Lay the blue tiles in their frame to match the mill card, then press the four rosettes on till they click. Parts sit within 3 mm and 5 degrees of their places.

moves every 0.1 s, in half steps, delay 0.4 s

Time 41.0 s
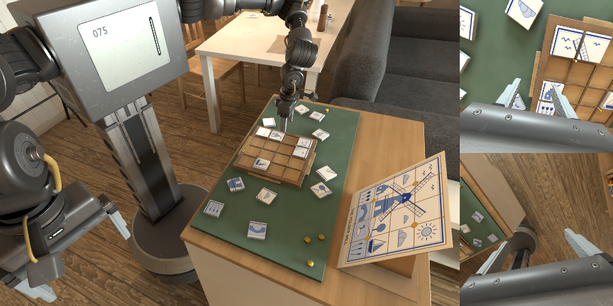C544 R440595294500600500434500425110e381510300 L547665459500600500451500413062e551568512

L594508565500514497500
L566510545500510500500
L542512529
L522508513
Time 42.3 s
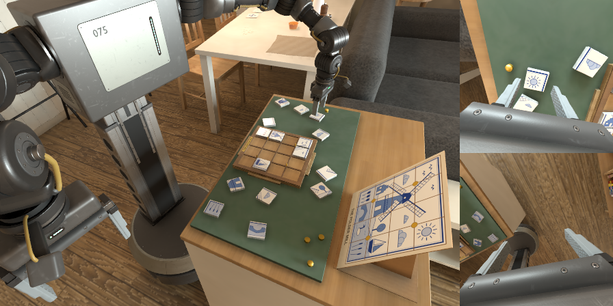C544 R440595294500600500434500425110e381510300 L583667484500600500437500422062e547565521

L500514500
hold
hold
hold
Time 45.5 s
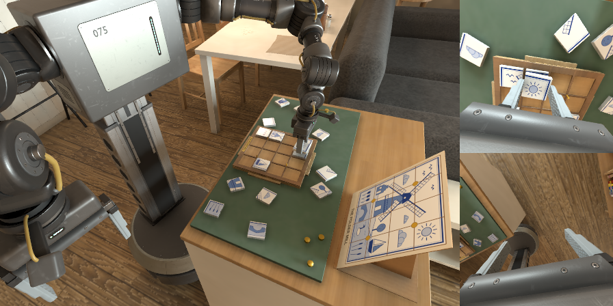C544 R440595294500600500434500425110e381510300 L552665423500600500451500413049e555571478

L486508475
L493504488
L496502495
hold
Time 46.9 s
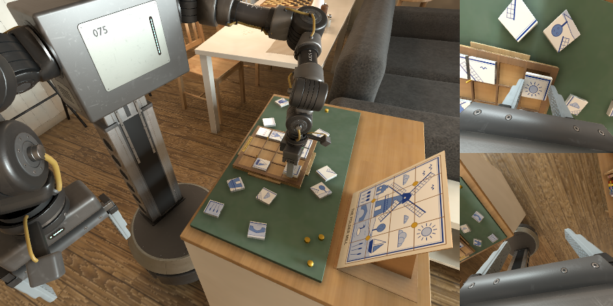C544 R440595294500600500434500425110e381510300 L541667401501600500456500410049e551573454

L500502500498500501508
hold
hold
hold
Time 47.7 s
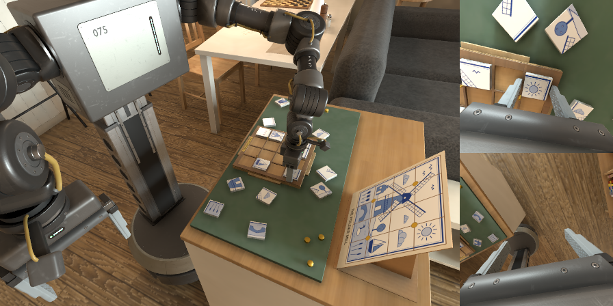C544 R440595294500600500434500425110e381510300 L542673401500600500456500410058e550576454

L544462502500526500500
L578470504500546500500
L602486506500562500500
L614498505502568499500
L608506504502564499500
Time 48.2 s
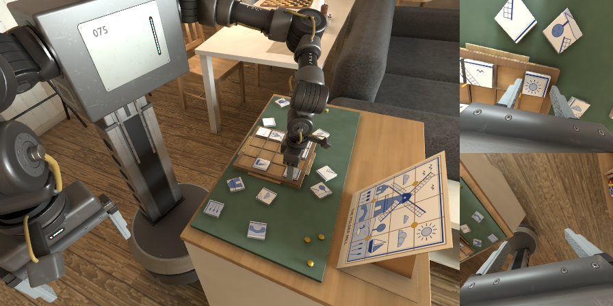C544 R440595294500600500434500425110e381510300 L542669401500600499454500411060e551573455

L581508502500550500500
L551510502500534500500
L526508501499518498500
L511506502499508498500
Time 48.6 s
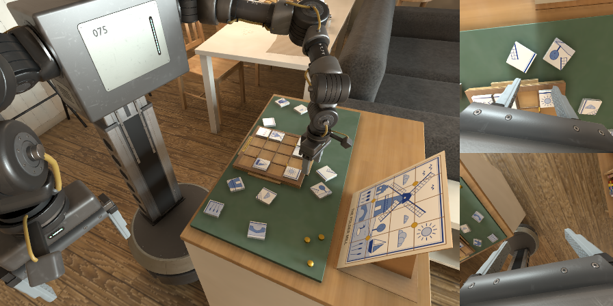C544 R440595294500600500434500425110e381510300 L557665401500600499430500429063e552568455

hold
hold
hold
L499516498
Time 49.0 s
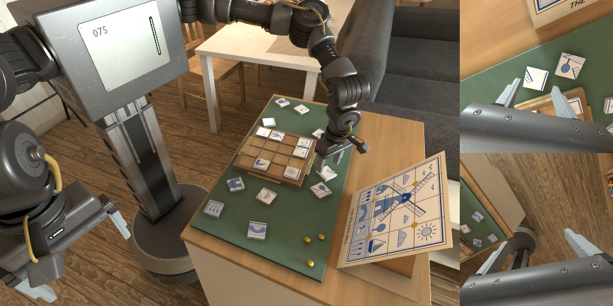C544 R440595294500600500434500425110e381510300 L571667402500600500411500454063e551567451

L500530500
L498542501
L501536502
L500526500
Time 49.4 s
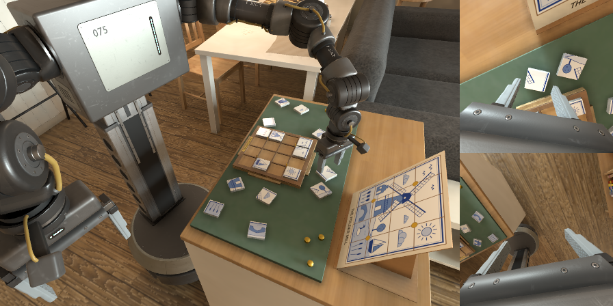C544 R440595294500600500434500425110e381510300 L572667402500600499411500454063e551568452

L502512499
hold
L498502501
hold
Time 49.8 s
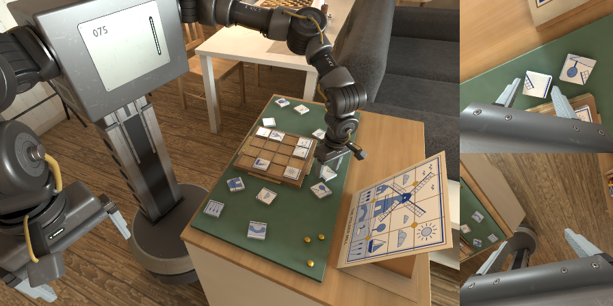C544 R440595294500600500434500425110e381510300 L572675402500600500411500454063e550572450

L500500500500500500475
L500500500
hold
hold
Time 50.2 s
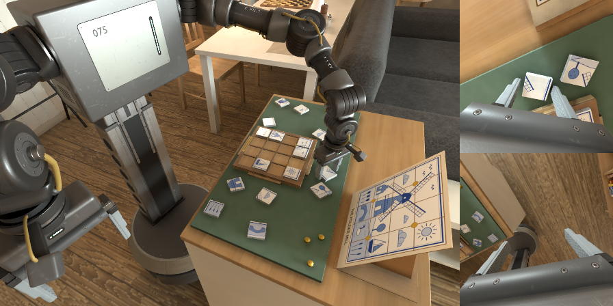C544 R440595294500600500434500425110e381510300 L572676402500600499411500454063e549573449

hold
hold
L500500500
hold
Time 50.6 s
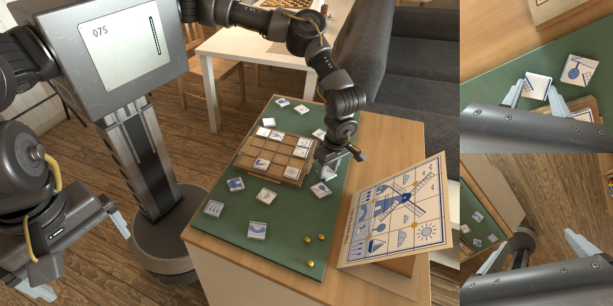C544 R440595294500600500434500425110e381510300 L572676402500600499411500454049e549573449

hold
L500488500
L498474501500496500500
L495462504500484500500
L488458507500470500500
L480458510500448500500
L472464513501428502500e512486529
L465478516501408502500e510498533
L462492519501398502500e506508535
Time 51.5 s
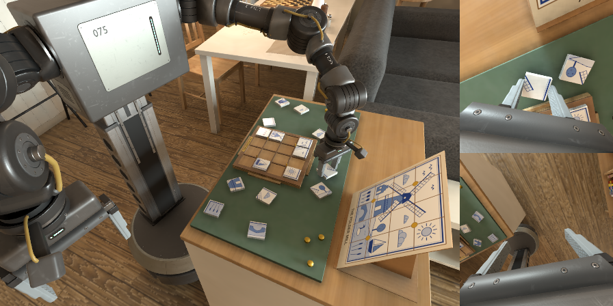C544 R440595294500600500434500425110e381510300 L571672402500600499413500451049e550571451

L458500521500392500500
L458500521500390500500
L457500520500390500500
L458500521500390500500e503508528
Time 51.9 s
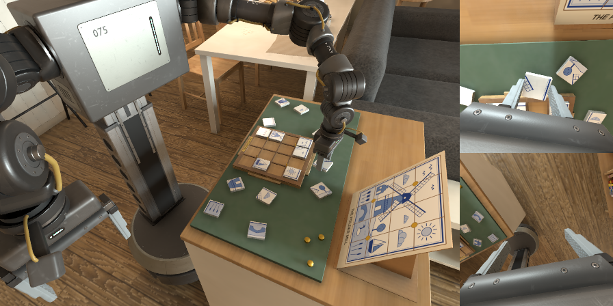C544 R440595294500600500434500425110e381510300 L567665404500600500441500420049e553568457

L459500518498390501500e504500522
L460500520498392501500e505492516
L463504518500402503500e502502516
L468508517501416502500e500510513
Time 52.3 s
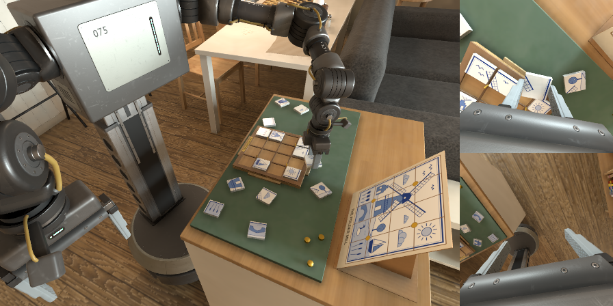C544 R440595294500600500434500425110e381510300 L559665408501600500507500400049e554572464

L477510512501436502500e498514511
L483510508500456500500e500504503
L491506504500474500500e502494499
L494502502500488500500e502490496
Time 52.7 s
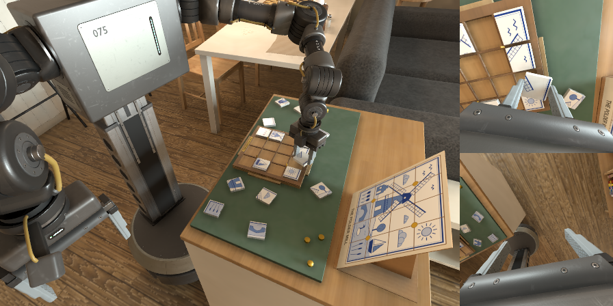C544 R440595294500600500434500425110e381510300 L551665412500600499569499428049e554572467

hold
L500498500500498500500
hold
hold
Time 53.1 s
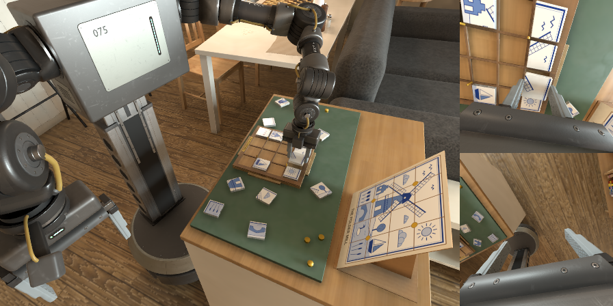C544 R440595294500600500434500425110e381510300 L548667413500600500589500454049e554573468

hold
L498512501
L498524501
L500528503
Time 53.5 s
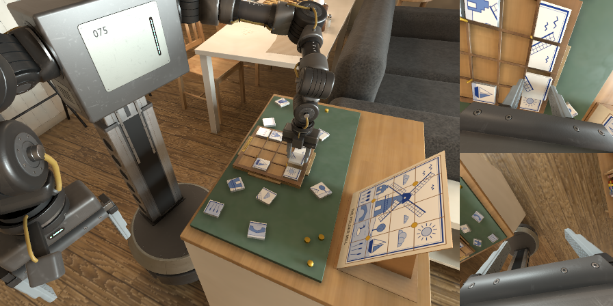C544 R440595294500600500434500425110e381510300 L548667413500600500590500456049e554573468

L503522500
L500514500
L499510498500500500510
L500504500500500500508
hold
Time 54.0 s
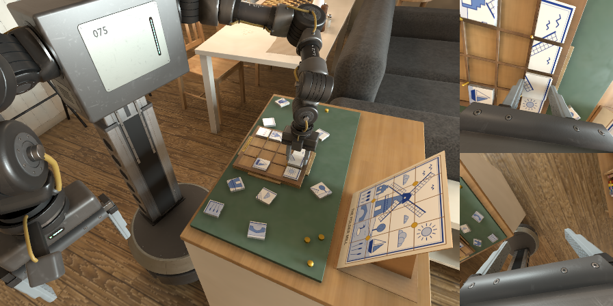C544 R440595294500600500434500425110e381510300 L548671414500600500590500456049e554575468

hold
hold
hold
L500488500
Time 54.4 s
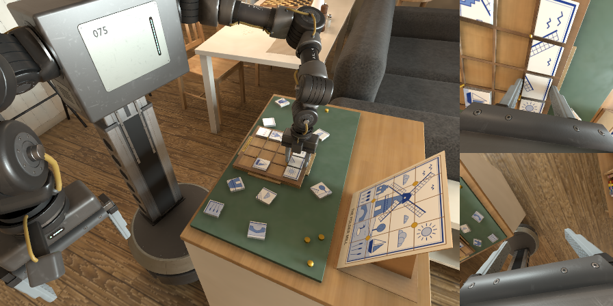C544 R440595294500600500434500425110e381510300 L548673414500600500590500456059e553576467

L500474497500502500505
L506462485499508498500
L514462472500518500500
L523472448500532500500
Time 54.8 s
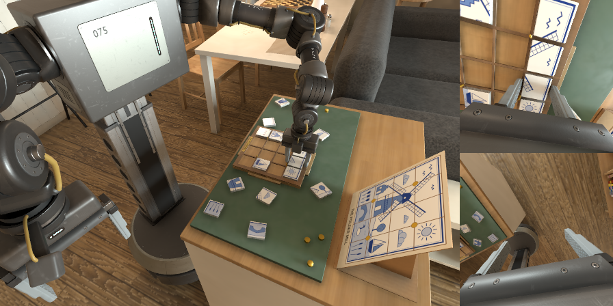C544 R440595294500600500434500425110e381510300 L548673414500600500590500456057e553576468

L534484429500542500500
L541496412500552500500e479482406
L548500404500558500500
L543504408500556500500
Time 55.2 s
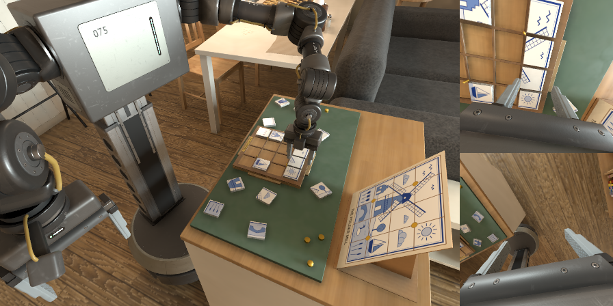C544 R440595294500600500434500425110e381510300 L549666410500600499586500450062e554573466

L538506421499548498500
L525510444499534498500
L518510464499522498500
L509508486499512498500
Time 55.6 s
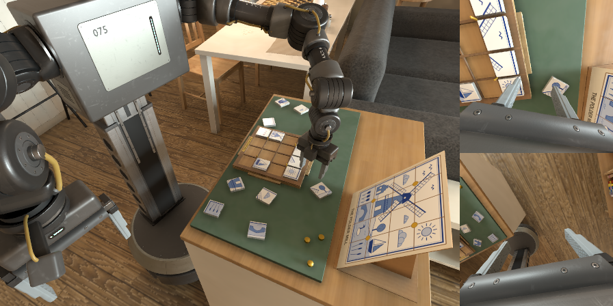C544 R440595294500600500434500425110e381509300 L557665394499600500565500424062e551569451

L505504494
hold
hold
hold
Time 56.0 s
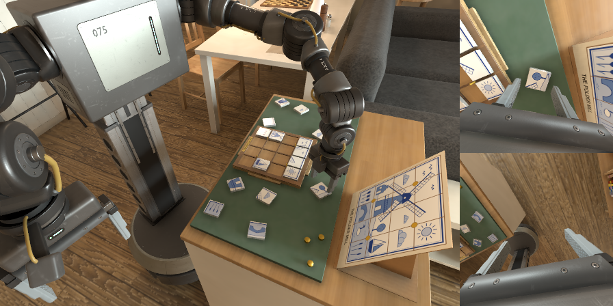C544 R440595294500600500434500425110e381510300 L562667384500600500547500412062e544570436

L500516500
L500532500
L498542501
L500536500
L500526500
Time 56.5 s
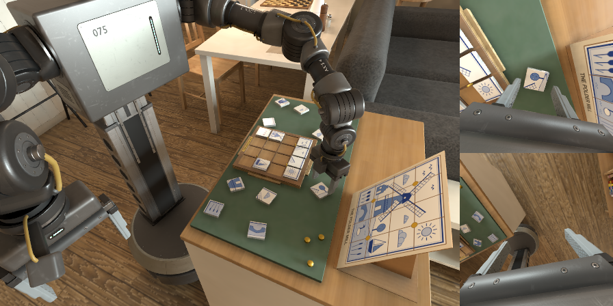C544 R440595294500600500434500425110e381510300 L562667384500600499546499411062e544570435

L500514500
hold
hold
hold
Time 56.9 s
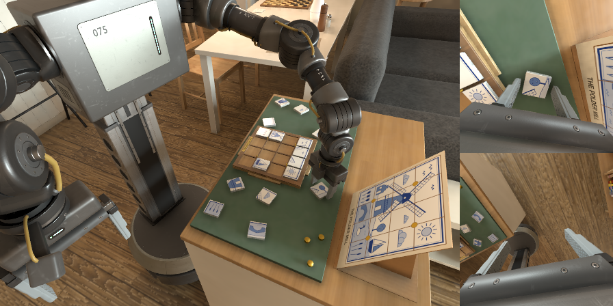C544 R440595294500600500434500425110e381510300 L562675384500600499546499411062e542575434

L500500500502500499476
hold
hold
hold
hold
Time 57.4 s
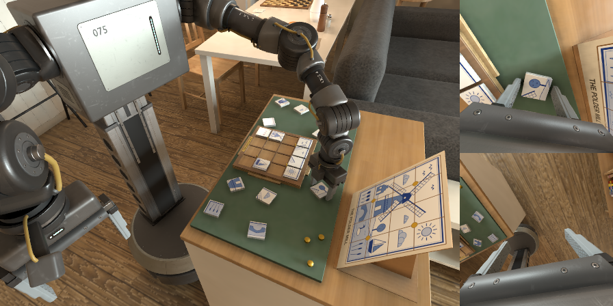C544 R440595294500600500434500425110e381510300 L562676384500600499546499411062e541576433

hold
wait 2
L500486500
L498474501500502500500
L492460509500516500500
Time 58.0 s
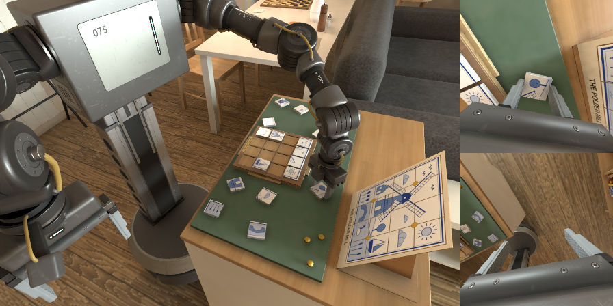C544 R440595294500600500434500425110e381510300 L562676384501600500546500411049e541576433

L481458522500534500500
L466458538500562500500
L453466550500582500500
L441478562501604502500e533452560
L434490569501616502500e527456550
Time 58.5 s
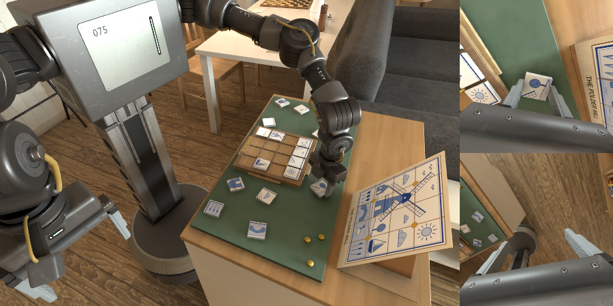C544 R440595294500600500434500425110e381510300 L562673384501600500545500411049e542573434

L431498572501622502500
L430500573501624502500
L431500574501624502500
L431500574503624500500e514494545
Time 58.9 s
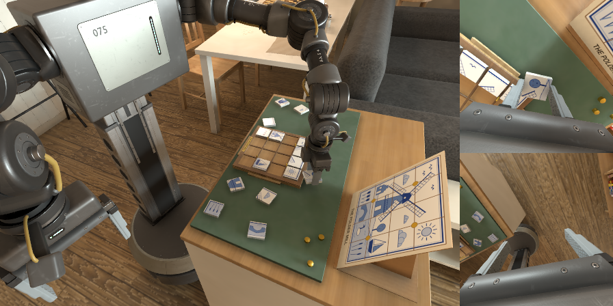C544 R440595294500600500434500425110e381510300 L554665392501600499496499400049e549565445

L432500573502622499500
L433500570500620500500
L440502563500610500500e507510532
L449504556501594502500e504518529
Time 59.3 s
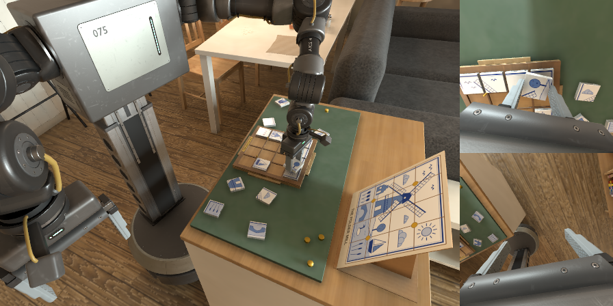C544 R440595294500600500434500425110e381510300 L541665406501600499425500434049e553559454

L461510542501570502500
L474512529500550500500
L485510516500528500500
L490504507500514500500
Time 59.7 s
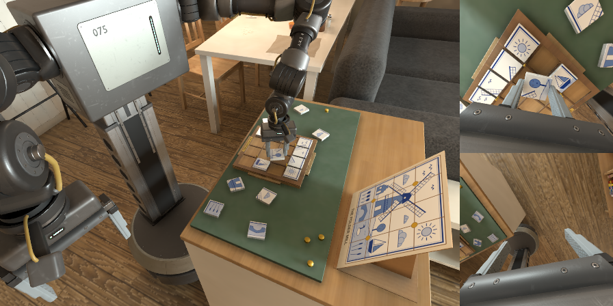C544 R440595294500600500434500425110e381510300 L529665419501600499400501506049e555559461

hold
L498502501
L500500500500500500500
hold
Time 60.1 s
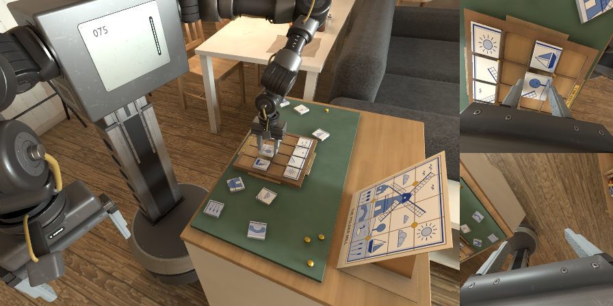C544 R440595294500600500434500425110e381510300 L523667426501600499409501542049e555562464

hold
L500512500
L502524499501502502500
L502528499
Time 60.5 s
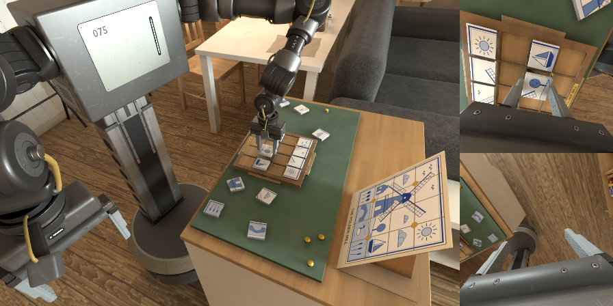C544 R440595294500600500434500425110e381510300 L522667426500600499410501544049e555562464

L502522499
L500514500
L498510501500500500510
L500506500500500500508
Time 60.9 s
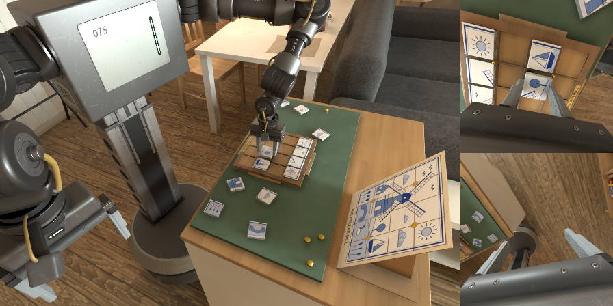C544 R440595294500600500434500425110e381510300 L522670426500600500410500544049e555564464

hold
hold
hold
hold
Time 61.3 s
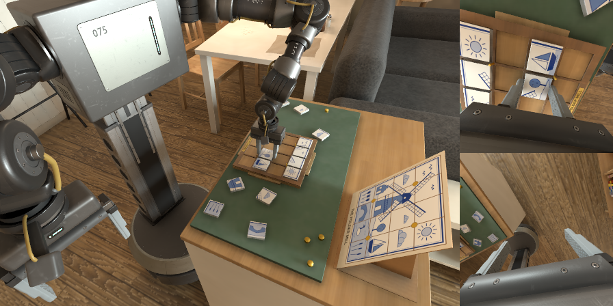C544 R440595294500600500434500425110e381510300 L522672426500600500410500544051e555566463

L500490500
L499476498500500500505
L486462485
L472460469500498500500
L448470441
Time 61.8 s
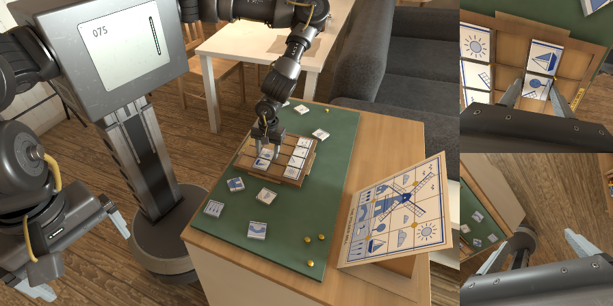C544 R440595294500600500434500425110e381510300 L523673426500600500410500544057e554566463

L431486422500496500500
L416496401e450508370
L407500392500496500500e434506359
L401500384500496500500e423508360
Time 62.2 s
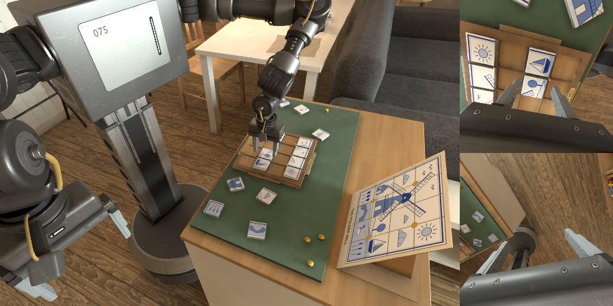C544 R440595294500600500434500425110e381510300 L519666422500600500410500544062e554563460

L398498384500496500500
L399498386500496500500
L402500386
L412504399500496500500
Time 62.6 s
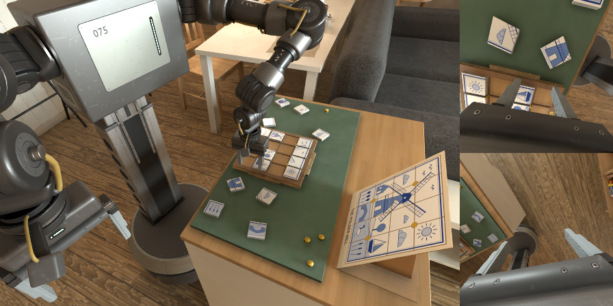C544 R440595294500600500434500425110e381510300 L504665403500600500409500542062e546563438

L425508414
L447510440
L466510461
L484508482
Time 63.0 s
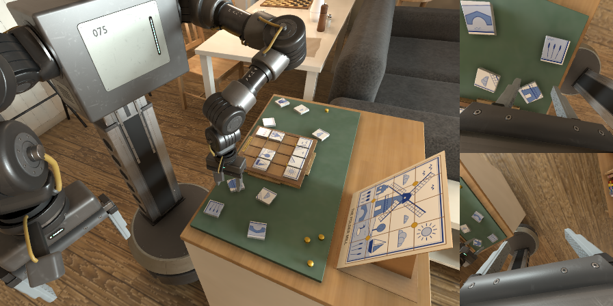C544 R440595294500600500434500425110e381510300 L485665382500600500408500540062e530566416

L494504492
hold
hold
hold
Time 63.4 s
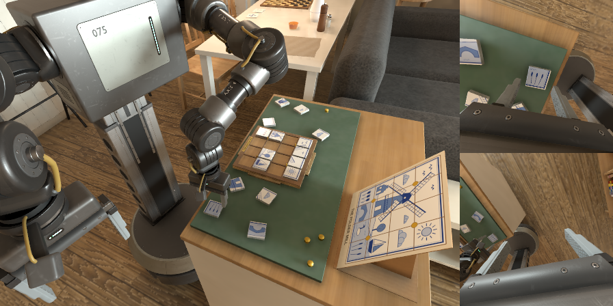C544 R440595294500600500434500425110e381510300 L475667371500600501408500538062e517568405

L501516502
L500532500500498500500
L500542500
L500536500
L500524500
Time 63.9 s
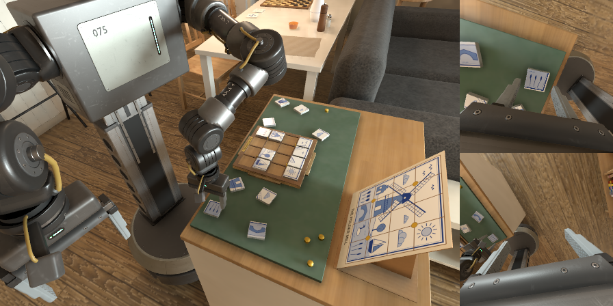C544 R440595294500600500434500425110e381510300 L475668370500600500408500539062e516569404

L498514501
hold
hold
hold
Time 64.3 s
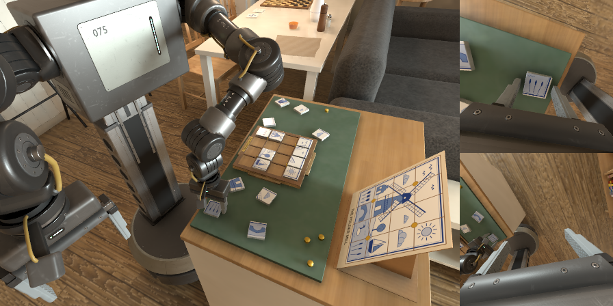C544 R440595294500600500434500425110e381510300 L475674370500600500407500538062e514573404

L500500500498500501476
hold
hold
hold
hold
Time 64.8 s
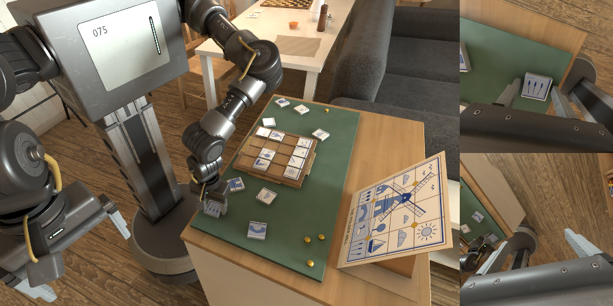C544 R440595294500600500434500425110e381510300 L475676370500600500407500538062e514575404

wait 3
L501486502
L502474503499498498500
L512462516499486498500
L521460534502470499500
L537460562501446502500
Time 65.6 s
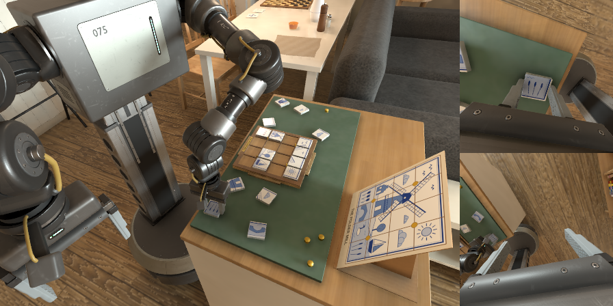C544 R440595294500600500434500425110e381510300 L475676370499600500407499538049e514575405

L549464586501426502500e576486561
L563480608501408502500e586496581
L569490618502396499500
L574498625502392499500
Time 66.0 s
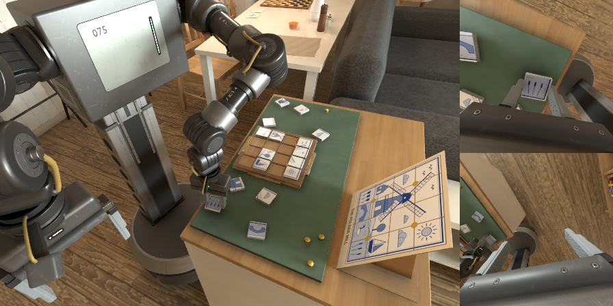C544 R440595294500600500434500425110e381510300 L476670373500600499405500530049e518571407

L572500623500392500500
L566502611501402502500
L555504596501414502500
L540508570503436500500
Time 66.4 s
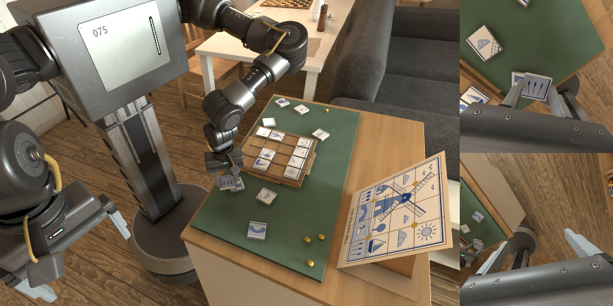C544 R440595294500600500434500425110e381509300 L487665391500600499403500476049e533570421

L526512548502456499500
L515510526502476499500
L507506512500488500500
L504502505
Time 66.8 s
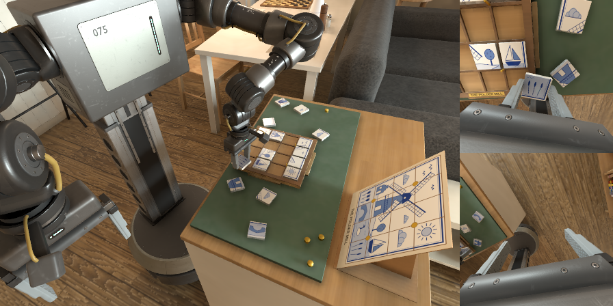C544 R440595294500600500434500425110e381510300 L500665412500600499438499422049e547573443

hold
hold
L500500500
hold
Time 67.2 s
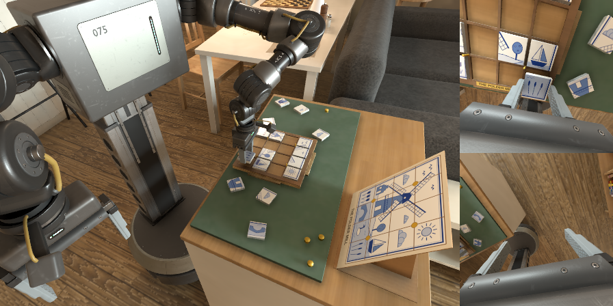C544 R440595294500600500434500425110e381510300 L503667419500600500456500410049e549574450

hold
L503512500
L503522500
L503528500
L500522500
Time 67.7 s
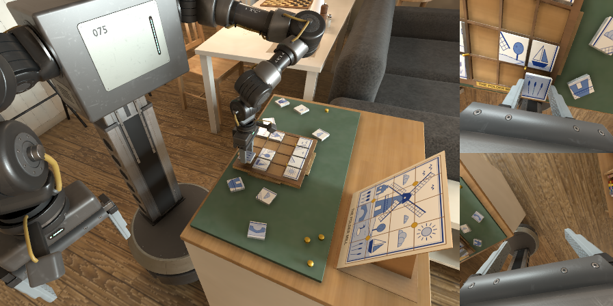C544 R440595294500600500434500425110e381510300 L504667419500600500456500410049e550574451

L500514500e498504497
L500508500500500500510
L500504500500500500508
hold
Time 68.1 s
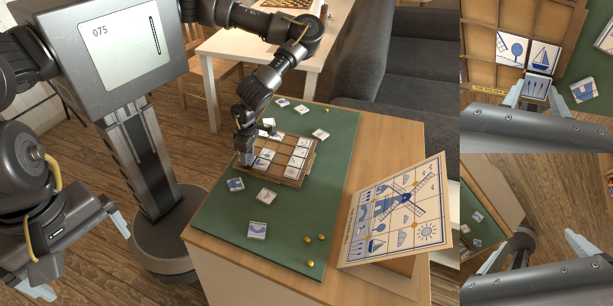C544 R440595294500600500434500425110e381510300 L504671419500600500456500410049e549577452

hold
hold
hold
L502486499504502502505
